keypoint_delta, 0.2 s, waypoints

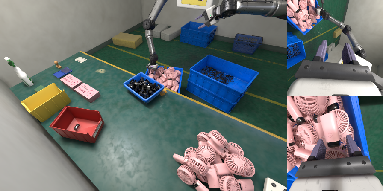R 24 943 1235, -15 96 -24, -86 0 51, 60. L 339 336 940, -59 57 57, -41 -82 39, 46. Base. Camera 1437, -6 73 68, 100 8 0

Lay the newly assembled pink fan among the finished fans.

R499480500 L500500500500500500500500500 B500500500
